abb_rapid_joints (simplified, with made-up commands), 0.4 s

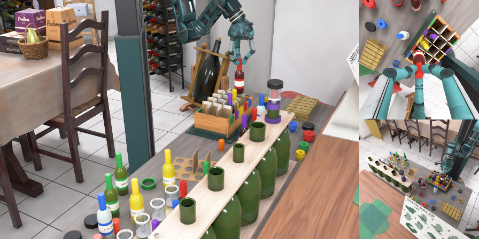R joints 51 10 124 18 -98 160, 339 -264 263, 0 0 -100, -93 38 0, 11, tips 0 -14 151, 12 7 152, -12 7 151. Torso joints 751. Base. Camera 181 -1754 751, -5 89 -44, 100 4 -4
MoveAbsJ [50.7,10.4,124.2,17.9,-97.9,160.0], v10, fine, tool0;
g_MoveTo 11.3;
Set_thumb [0.0,-13.5,151.3];
Set_index [12.2,7.1,151.7];
Set_middle [-12.3,7.1,151.4];
Set_torso [750.5];
Set_base [0.0,0.0,0.0];

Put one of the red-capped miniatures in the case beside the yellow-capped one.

MoveAbsJ [50.7,9.5,123.3,17.8,-96.2,159.4], v20, fine, tool0;
g_MoveTo 10.2;
Set_thumb [0.0,7.3,139.1];
Set_index [-14.2,-8.6,132.3];
Set_middle [14.2,-8.6,132.0];
